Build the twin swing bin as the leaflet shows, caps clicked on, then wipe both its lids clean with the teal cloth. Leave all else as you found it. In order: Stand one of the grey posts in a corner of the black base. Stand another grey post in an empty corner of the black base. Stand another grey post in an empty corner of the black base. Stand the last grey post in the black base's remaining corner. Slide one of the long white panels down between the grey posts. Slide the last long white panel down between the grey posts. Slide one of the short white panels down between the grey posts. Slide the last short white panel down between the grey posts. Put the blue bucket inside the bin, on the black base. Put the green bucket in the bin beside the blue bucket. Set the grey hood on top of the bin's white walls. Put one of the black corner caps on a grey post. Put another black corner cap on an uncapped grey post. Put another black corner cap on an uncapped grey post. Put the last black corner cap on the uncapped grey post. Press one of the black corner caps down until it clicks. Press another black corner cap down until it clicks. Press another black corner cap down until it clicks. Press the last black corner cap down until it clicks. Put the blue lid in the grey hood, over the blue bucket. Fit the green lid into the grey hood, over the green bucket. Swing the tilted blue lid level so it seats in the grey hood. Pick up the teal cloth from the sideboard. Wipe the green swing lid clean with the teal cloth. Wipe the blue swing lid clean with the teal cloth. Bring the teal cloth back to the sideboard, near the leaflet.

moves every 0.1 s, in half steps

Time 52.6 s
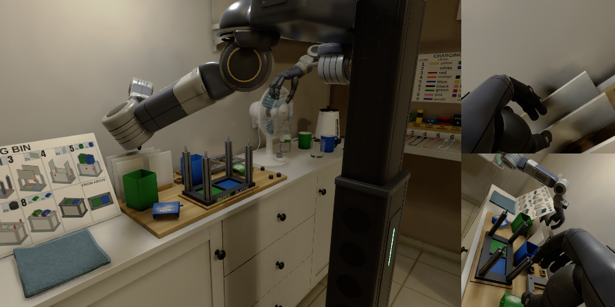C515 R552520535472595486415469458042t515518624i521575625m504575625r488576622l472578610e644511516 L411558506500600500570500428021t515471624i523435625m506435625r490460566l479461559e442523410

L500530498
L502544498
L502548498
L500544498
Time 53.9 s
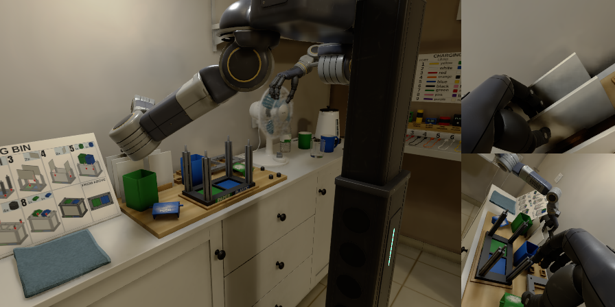C515 R552520535472595486415469458042t515518624i521575625m504575625r488576622l472578610e644511516 L411572506500600500570500429011t515466624i523439625m506439625r490460566l479461559e446529410

Lt500495500i500505500m500504500
Lt500495500i500505500m500504500
Lt500495500i500505500m500504500
Lt500495500i500505500m500505500
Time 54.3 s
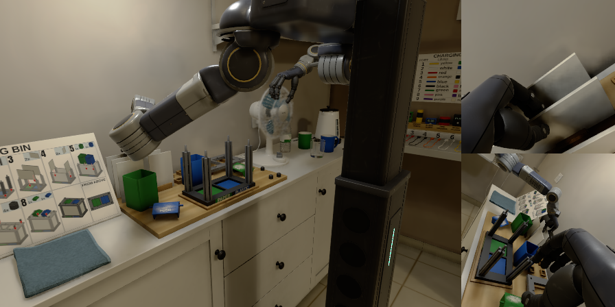C515 R552520535472595486415469458042t515518624i521575625m504575625r488576622l472578610e644511516 L411572506500600500570500429002t515461625i524445626m506444625r490460566l479461559e445529410

Lt500500499i500500499m500505500
Lt501483494i498508497m500506497r500500499l500500499
Lt504468484i497514493m499512492r500500497l500500497
Lt506457475i495520490m499517488l501500497
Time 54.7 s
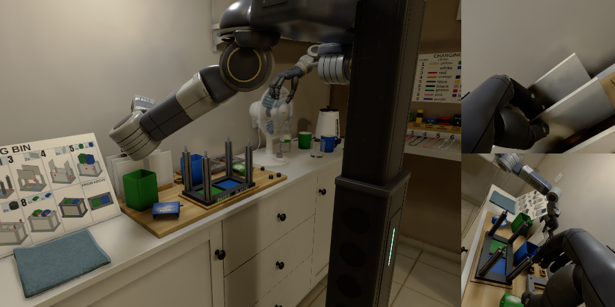C515 R552520535472595486415469458042t515518624i521575625m504575625r488576622l472578610e644511516 L411572506500600500570500429000t515460625i524446625m506446625r490460565l478461558e445529410

Lt506460476r500500497
Li494520490r500500497l501499498
Ll501499498
Lr500500497l500500498
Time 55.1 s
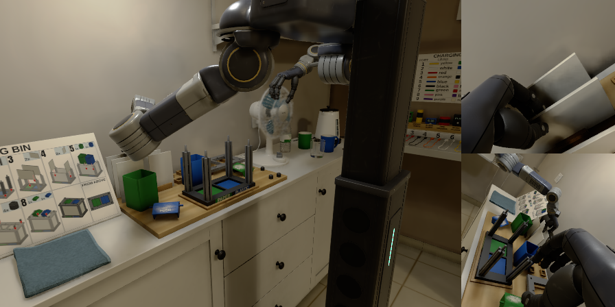C515 R552520535472595486415469458042t515518624i521575625m504575625r488576622l472578610e644511516 L411572506500600500570500429000t515459624i524446625m504446625r490460561l479460555e446529410

Lr500500497l500500498
hold
L500498496t506461477r500499497l500499498
hold
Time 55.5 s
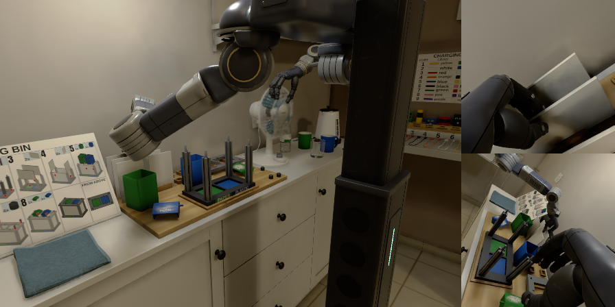C515 R552520535472595486415469458042t515518624i521575625m504575625r488576622l472578610e644511516 L411572506500600500570500429000t515459624i524446625m504446625r491460558l479460553e446529410

L500496496
Li495521490r499499499l500499499e496492500
L500498498
hold
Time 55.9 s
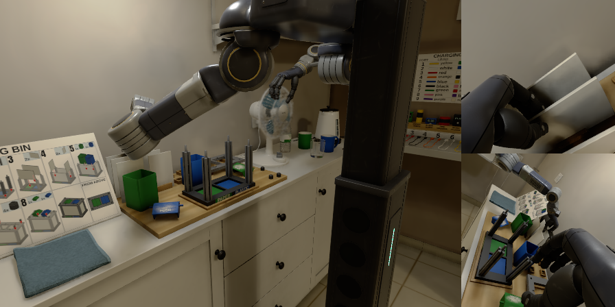C515 R552520535472595486415469458042t515518624i521575625m504575625r488576622l472578610e644511516 L411572505500600500570500429000t514459624i523446626m504446625r490459557l478459552e445528409

Lm500518489r500499499l502503502
hold
Ll502503502
hold
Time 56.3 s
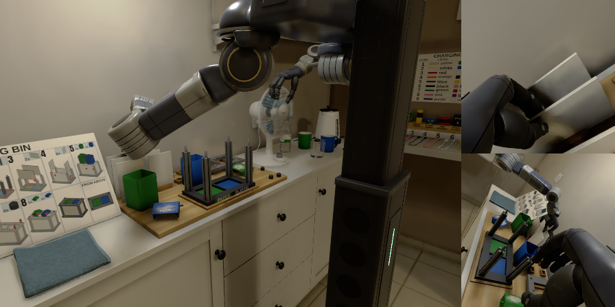C515 R552520535472595486415469458042t515518624i521575625m504575625r488576622l472578610e644511516 L411572505500600500570500429000t515459624i523446626m507446625r490458556l480461553e445528409

hold
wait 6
L502478498
L502456498
L506430496
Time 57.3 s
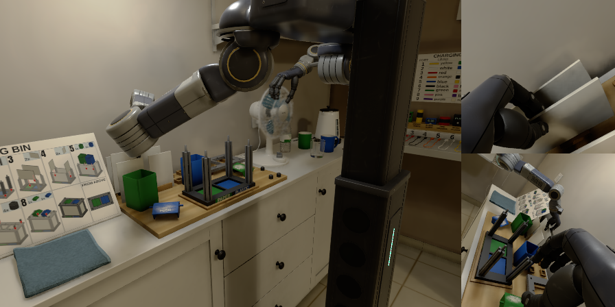C515 R552520535472595486415469458042t515518624i521575625m504575625r488576622l472578610e644511516 L411566505500600500570500429000t515459624i523446626m507446625r490458556l480462553e444527410

L514412493502500500500e482464501
L520400493e480458501
L524398492502500500500e482458505
L528400492e484456507
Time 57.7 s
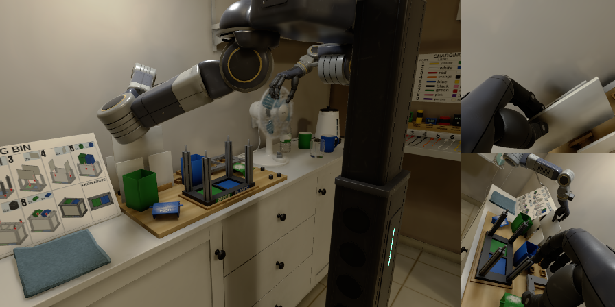C515 R552520535472595486415469458042t515518624i521575625m504575625r488576622l472578610e644511516 L415547504500600501570501429000t515459624i523446626m507446625r490458556l480462553e440519409

L528400492502500500500e487456509
L532402492e487452511
L537404490502500500500
L551414487
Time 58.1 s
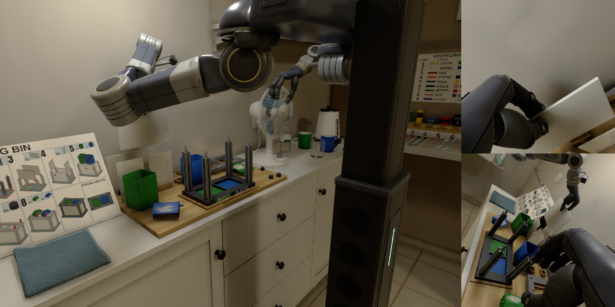C515 R552520535472595486415469458042t515518624i521575625m504575625r488576622l472578610e644511516 L423523503500600503570503429000t515459624i523446626m507446625r490458556l480462553e438509411

L567426484502500500500
L581446481502500500500
L591466478502500500500e499482510
L597482476502500500500e501486514
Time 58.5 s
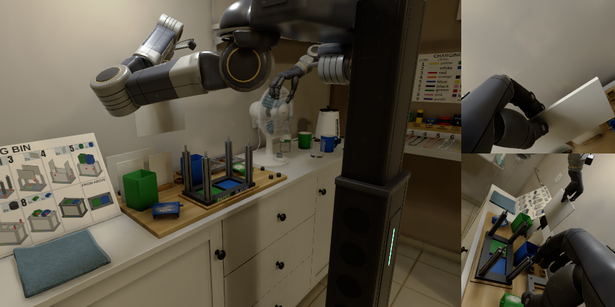C515 R552520535472595486415469458042t515518624i521575625m504575625r488576622l472578610e644511516 L438514500499600505570504429000t515459624i523446626m507446625r490458556l480462553e437504413

L601494475e501492516
L601498475502500500500e499468512
L601500477e494438506
L601500475e497420508
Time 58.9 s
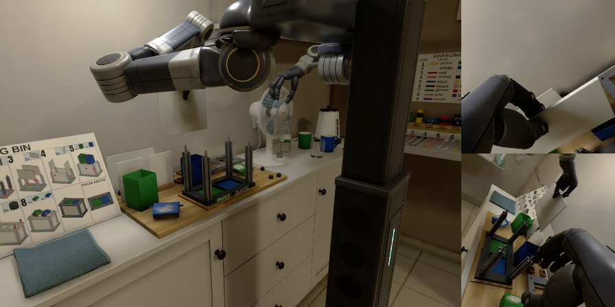C515 R552520535472595486415469458042t515518624i521575625m504575625r488576622l472578610e644511516 L463513494498600507570506429000t515459624i523446626m507446625r490458556l480462553e436496416

L601500475502500498500e505412516
L601502475e514406523
L601506475e524406534
L597514478502500500500e529434552
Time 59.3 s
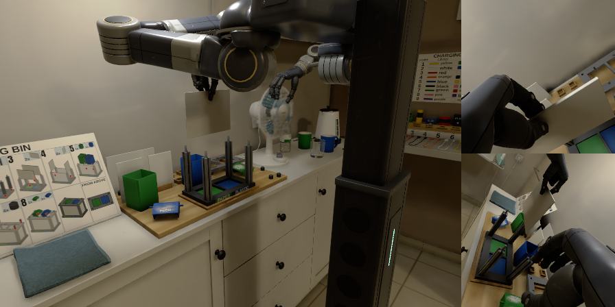C515 R552520535472595486415469458042t515518624i521575625m504575625r488576622l472578610e644511516 L485514490498600508571507430000t515459624i523446626m507446625r490458556l480462553e439476421

L589524478e530472566
L563526484e524492555
L535524490
L514514493
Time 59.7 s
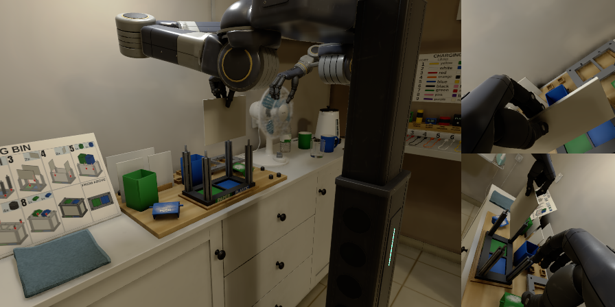C515 R552520535472595486415469458042t515518624i521575625m504575625r488576622l472578610e644511517 L497520487498600509571507430000t515459624i523446626m507446625r490458556l480462553e445472433

hold
hold
hold
L502506498502500494500
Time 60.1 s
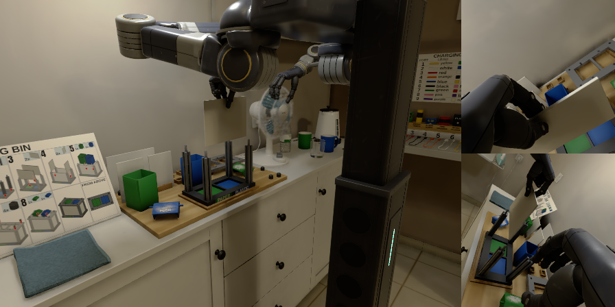C515 R552520535472595486415469458042t515518624i521575625m504575625r488576622l472578610e644511517 L497520487499600509571507430000t515459624i523446626m507446625r490458556l480462553e445472433

L502514500503500492500
L500518500504500494500
L500520498
L502518496
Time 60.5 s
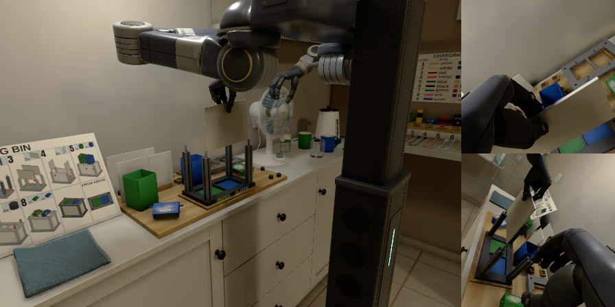C515 R552520535472595486415469458042t515518624i521575625m504575625r488576622l472578610e644511517 L497524488503599510571505430000t515459624i523446626m507446625r490458556l480462553e443476432

L502516496
L502512496
L500510496
L498508496
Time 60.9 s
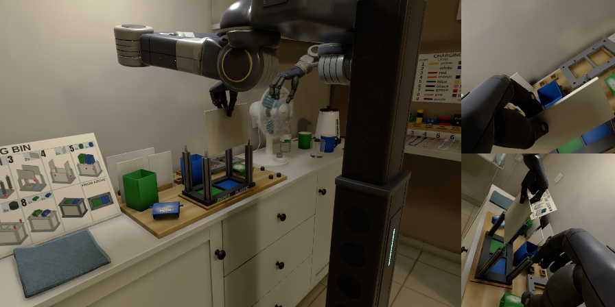C515 R552520535472595486415469458042t515518624i521575625m504575625r488576622l472578610e644511516 L497527488503599510571505430000t515459624i523446626m507446625r490458556l480462553e443478433

L498508496
L498506494
L498506494
L498508494
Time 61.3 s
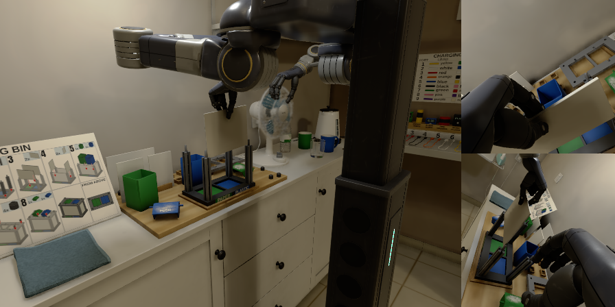C515 R552520535472595486415469458042t515518624i521575625m504575625r488576622l472578610e644511517 L497529487503599510571505430000t515459624i523446626m507446625r490458556l480462553e443479432

L500508494
L500506496
L500508498
L504514500498500502500
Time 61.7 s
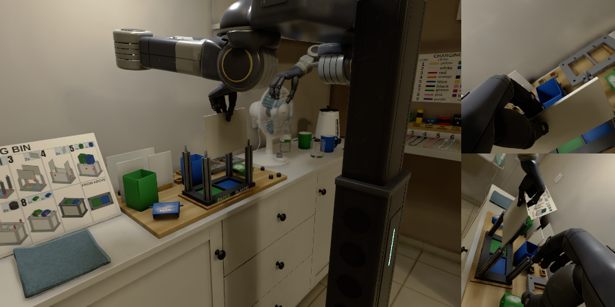C515 R552520535472595486415469458042t515518624i521575625m504575625r488576622l472578610e644511516 L497531487503599510571505430000t515459624i523446626m507446625r490458556l480462553e442480432

L508518503496500504500e507496520
L508520505496500504500
L506522504496500504500
L504514500
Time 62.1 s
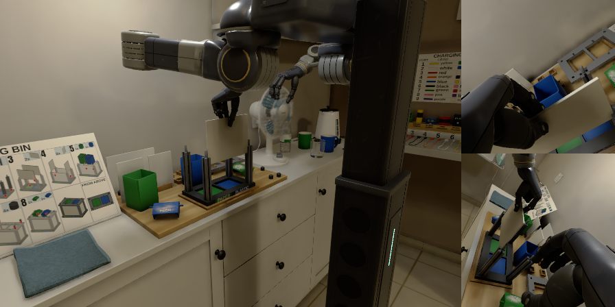C515 R552520535472595486415469458042t515518624i521575625m504575625r488576622l472578610e644511517 L498536489500600507571505429000t515459624i523446626m507446625r490458556l480462553e445480437

hold
hold
hold
hold
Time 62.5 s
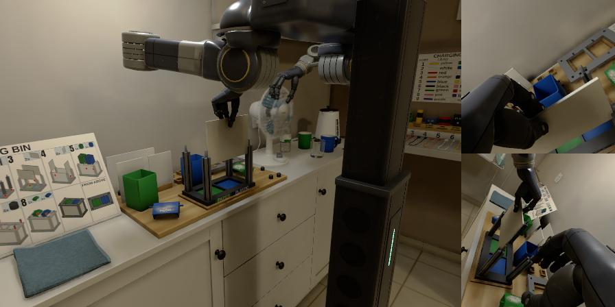C515 R552520535472595486415469458042t515518624i521575625m504575625r488576622l472578610e644511517 L498536489500600507571505429000t515459624i523446626m507446625r490458556l480462553e445481437

L500516498500500502500
L500536498
L500558496e501528508
L500574496e503534510
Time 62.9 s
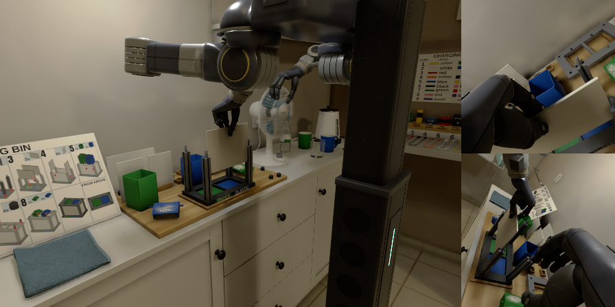C515 R552520535472595486415469458042t515518624i521575625m504575625r488576622l472578610e644511516 L498544489499600507571506429000t515459624i523446626m507446625r490458556l480462553e445484439

L500584496e505538512
L500584496
L500568496500500500500
L502548496
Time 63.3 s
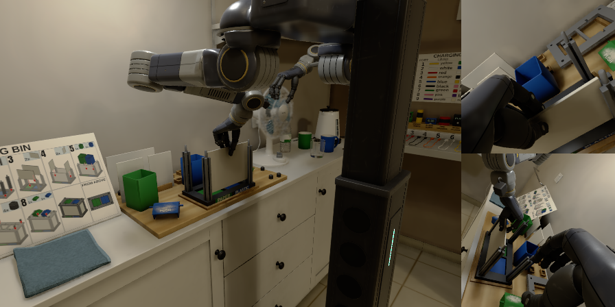C515 R552520535472595486415469458042t515518624i521575625m504575625r488576622l472578610e644511516 L498563489499600506571505429000t515459624i523446626m507446625r490458556l480462553e446493441

L502530498
L500518498
hold
L500500496
hold
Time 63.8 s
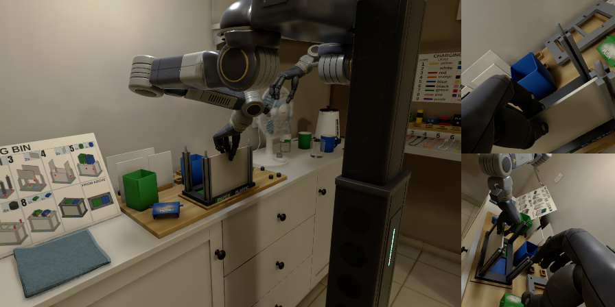C515 R552520535472595486415469458042t515518624i521575625m504575625r488576622l472578610e644511516 L498566489499600507570505429000t515459624i523446626m507446625r490458556l480462553e447497441

hold
Lt504469484i497516493m498514492l500500501
Lt501489496i499506498m499505498
Lt500501500i500499500m500499500l501500500
Lt500502500i499498500m499498500l501500500
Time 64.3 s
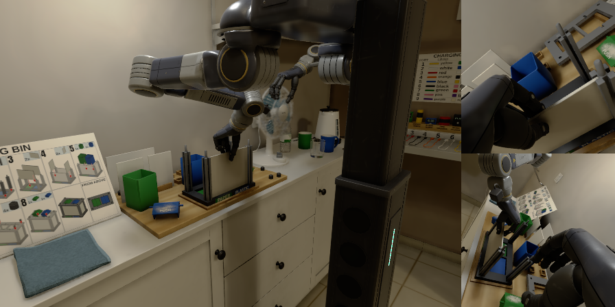C515 R552520535472595486415469458042t515518624i521575625m504575625r488576622l472578610e644511517 L498566489499600507571505429000t515460624i523446626m507445625r490458556l479462554e447497441

Lt500503500i500497500m500497500
Lt500503500i500496500m500496500
L500500498t500512500i500490500m499489500r500500503l500500503
Lt500510500i500492500m499492500r500501504
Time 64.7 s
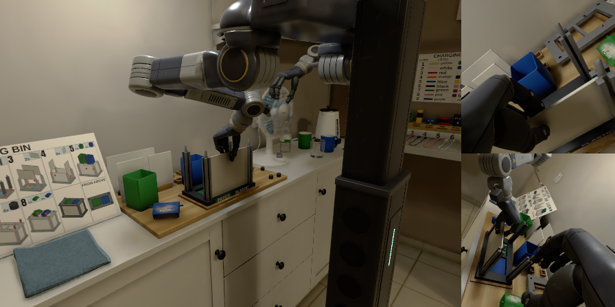C515 R552520535472595486415469458042t515518624i521575625m504575625r488576622l472578610e644511517 L498566489499600506571505429006t515463624i523442626m507442625r490458556l479462554e447497441

Lt500507500r500502507
Li501498500l500500502
Lr500501504
Lr500500502
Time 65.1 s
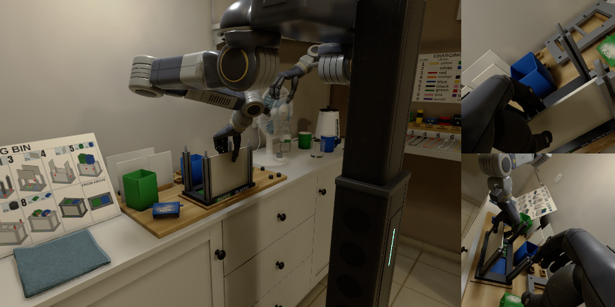C515 R552520535472595486415469458042t515518624i521575625m504575625r488576622l472578610e644511517 L498567489499600507571505429022t515472625i524435626m506435625r490460563l479462558e447497441

L500496496r500500502l500499501e500488502
L500480496r500500502
L498458498l500499501
L486434501l500499501
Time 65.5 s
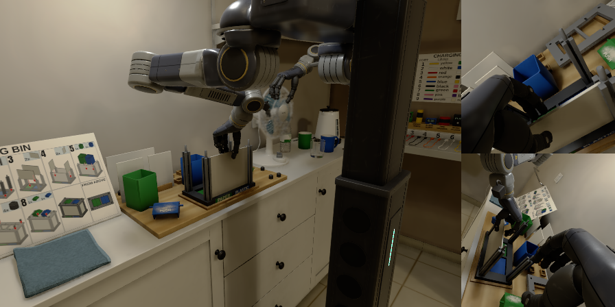C515 R552520535472595486415469458042t515518624i521575625m504575625r488576622l472578610e644511516 L498562489499600507571505429022t515472625i524434626m506435625r490460566l479461559e446493441

L470420506e477446461
L449424511498500500500
L429436517
L415454520
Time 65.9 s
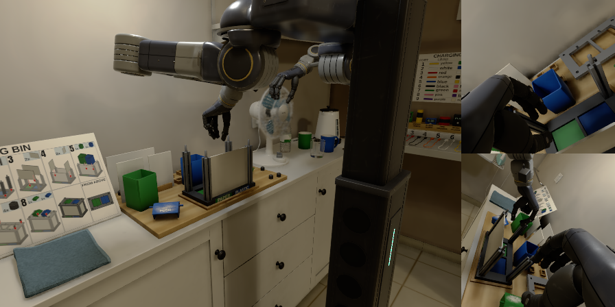C515 R552520535472595486415469458042t515518624i521575625m504575625r488576622l472578610e644511516 L488546492499600506570505429022t515472625i524434626m506435625r490460566l478461559e441483429

L407470522498500500500e475478421
L403484524e481486431
L401494525e486498441
L401498525500500500500e491506454
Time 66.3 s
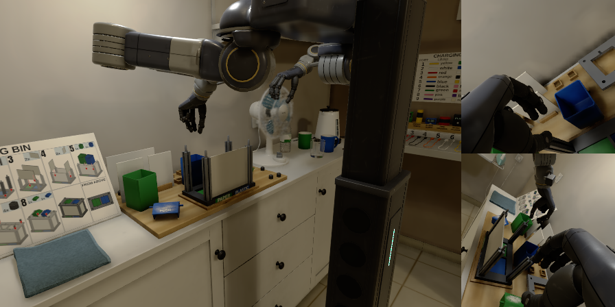C515 R552520535472595486415469458042t515518624i521575625m504575625r488576622l472578610e644511517 L466542497499600504570504429022t515472625i524434626m506435625r490460566l478461559e437480414

L403500524498500498500e494506466
L401500525e496506476
L401500523500500500500
L403498522
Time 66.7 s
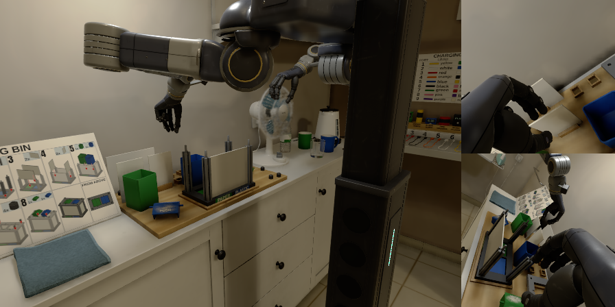C515 R552520535472595486415469458042t515518624i521575625m504575625r488576622l472578610e644511516 L447542502500600503570502429022t515472625i524434626m506435625r490460566l478461559e436482408

L403498524500500502500
L403500524498500500500e501508512
L404504526e501510518
L407518524e501522522
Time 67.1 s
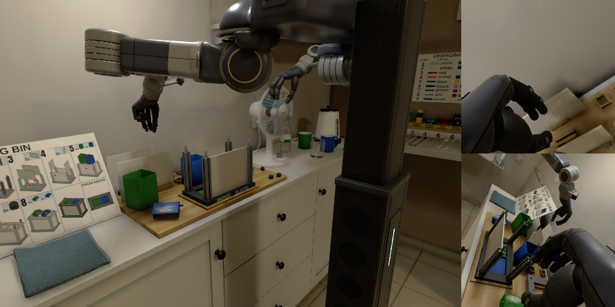C515 R552520535472595487415469458042t515518624i521575625m504575625r488576622l472578610e644511517 L426542508500600501570500429022t515472625i524434626m506435625r490460566l478461559e436484410

L413534522500500502500e502532526
L419550519e502544534
L431558517500500500500e504540536
L457554511e506538532
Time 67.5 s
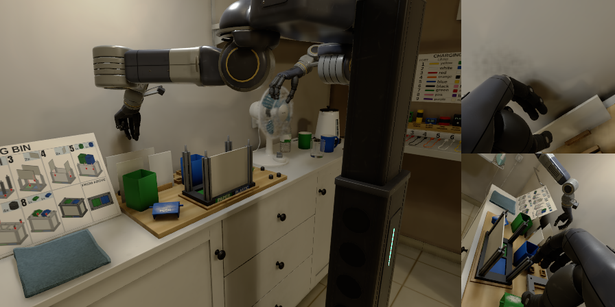C515 R552520535472595486415469458042t515518624i521575625m504575625r488576622l472578610e644511516 L405553513501600500570500429022t515472625i524434626m506435625r490460566l478461559e436492417

L478538505500500502500e505528518
L494520500
hold
hold
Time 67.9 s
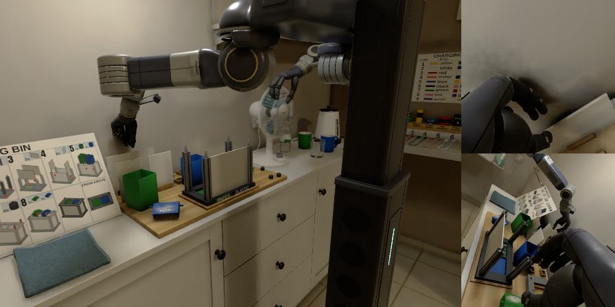C515 R552520535472595486415469458042t515518624i521575625m504575625r488576622l472578610e644511516 L402558515500600500570500429022t515472625i524434626m506435625r490460566l478461559e437496419

hold
L500512498
L500530498
L502544496
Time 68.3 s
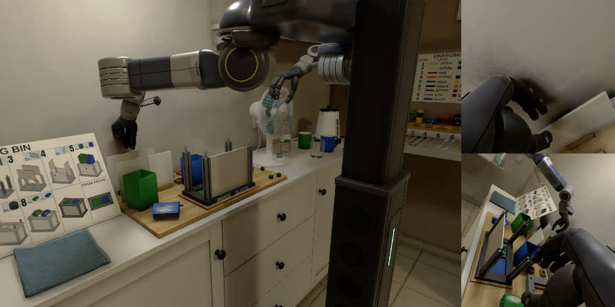C515 R552520535472595486415469458042t515518624i521575625m504575625r488576622l472578610e644511516 L402562514500600500570500429022t515472625i524434626m506435625r490460566l478461559e437498419

L502550496
L502544498
L502532498
L502516498
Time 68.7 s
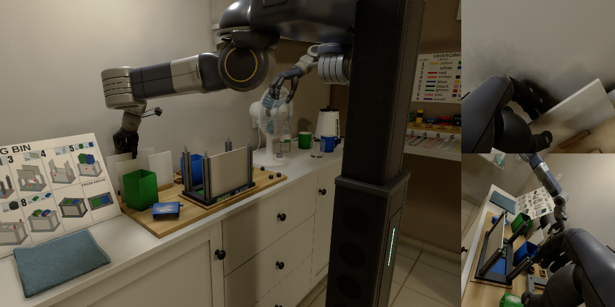C515 R552520535472595486415469458042t515518624i521575625m504575625r488576622l472578610e644511516 L402571514500600500570500429022t515472625i524434626m506435625r490460566l478461559e438503420

Le500496506
hold
hold
Lt500495500i500506500m500504500
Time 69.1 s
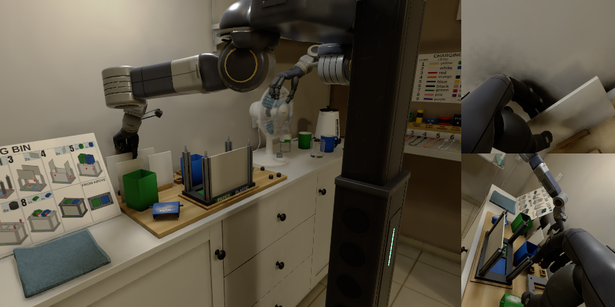C515 R552520535472595486415469458042t515518624i521575625m504575625r488576622l472578610e644511516 L402572514500600500570500429022t515472625i524434626m506435625r490460566l478461559e438502420

Li500507500
Lt500495500i500507499m500505500
Lt500495500i500507499m500505500
Lt500495500i500506500m500505500
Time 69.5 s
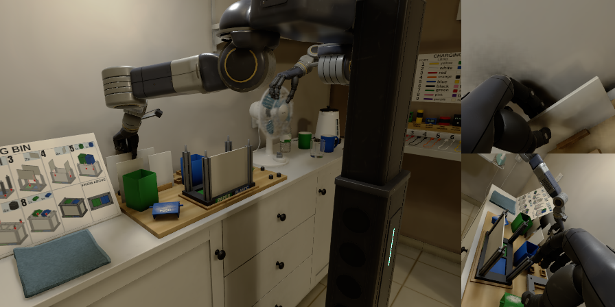C515 R552520535472595486415469458042t515518624i521575625m504575625r488576622l472578610e644511516 L402572514500600500570500429012t515467625i524441625m506439625r490460566l478461559e438502420

Lt500495500m500505500
Lt500495500i500505500m500505500
Lt500495500m500505500
Lt500500499i500502499m500505500
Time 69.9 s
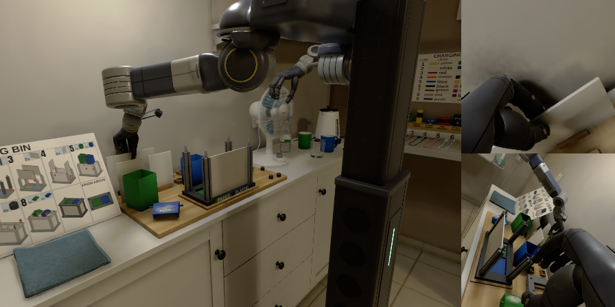C515 R552520535472595486415469458042t515518624i521575625m504575625r488576622l472578610e644511516 L402572514500600500570500429001t515463625i525447626m506446625r490460566l478461559e438502420

Lt501484494i497509497m500506497r500500499l501500499
Lt504469485i495515493m499511492r500500497l501500497
Lt506458476i494520490m498516489
Lt506460477i495521489r500500497
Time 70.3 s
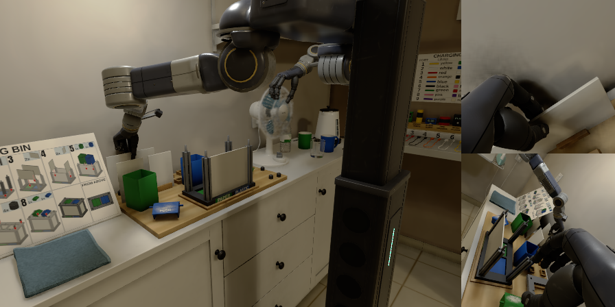C515 R552520535472595486415469458042t515518624i521575625m504575625r488576622l472578610e644511516 L402572514500600500570500429000t515460624i522448626m507447624r490460564l479461557e438503420

Li496522489m498517490r500500497l500500498
Ll500500498
Li494521490r500500497l500499498
Li494521489r500500497l501499498
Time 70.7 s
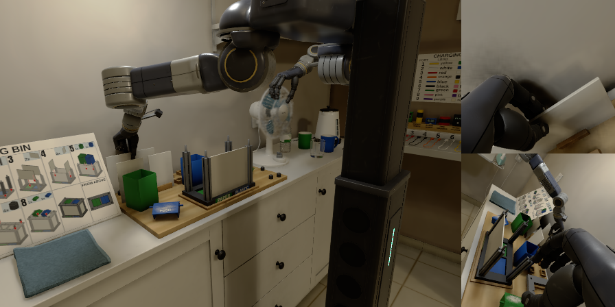C515 R552520535472595486415469458042t515518624i521575625m504575625r488576622l472578610e644511516 L402572514500600500570500429000t515460624i524448626m506447625r490460560l479460554e438503420

Ll502502500
hold
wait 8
L502476496
L504452496
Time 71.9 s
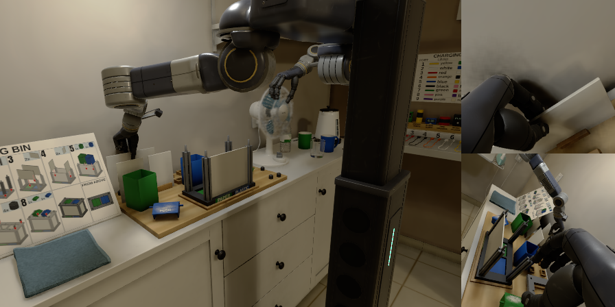C515 R552520535472595486415469458042t515518624i521575625m504575625r488576622l472578610e644511516 L402570514500600500570500429000t515460624i524448626m506447625r491460559l480462554e438502420

L514426497
L528410494e493452488
L540402493502500500500e493446482
L548404493e497448484
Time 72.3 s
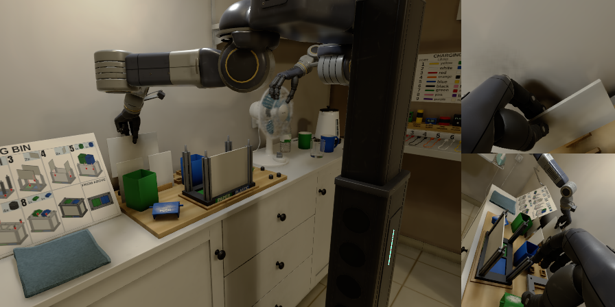C515 R552520535472595486415469458042t515518624i521575625m504575625r488576622l472578610e644511516 L407552514500600501570501429000t515460624i524448626m506447625r491460559l480462554e436492416

L548404493502500500500e499448488
L548404491502500500500e501450490
L548404493502500500500e505446488
L552406493502500500500e508448493
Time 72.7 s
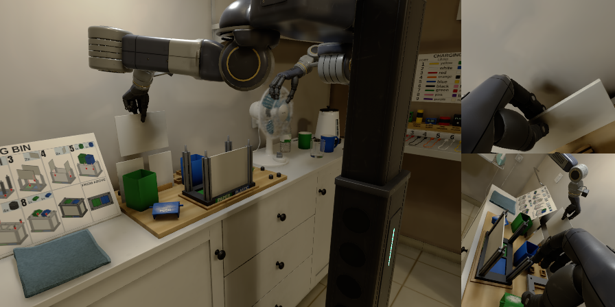C515 R552520535472595486415469458042t515518624i521575625m504575625r488576622l472578610e644511516 L416534513499600503570502429000t515460624i524448626m506447625r491460559l480462554e437480412

L560410492504500500500e510450495
L569420489
L583444488e506478502
L595466488502500500500e501500508
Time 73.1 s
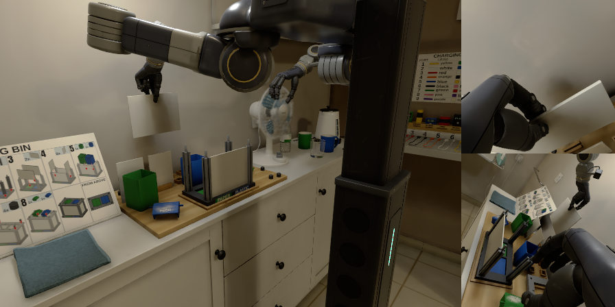C515 R552520535472595486415469458042t515518624i521575625m504575625r488576622l472578610e644511516 L433515511499600505570504429000t515460624i524448626m506447625r491460559l480462554e438471411

L603486487504500500500e503498514
L605500487e507486520
L607508487502500500500e510486529
L605510487e510488535
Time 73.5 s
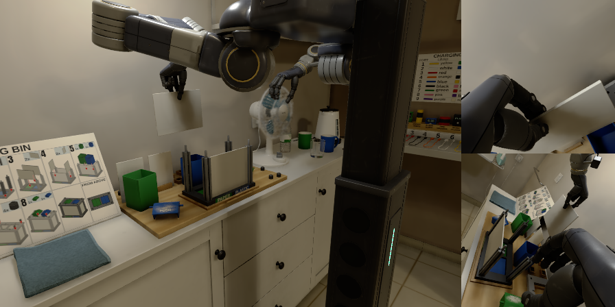C515 R552520535472595486415469458042t515518624i521575625m504575625r488576622l472578610e644511516 L456514509499600508570506429000t515460624i524448626m506447625r491460559l480462554e440469415

L603514485502502500500e515488541
L597518486e515490543
L571520489502500500500
L540518493
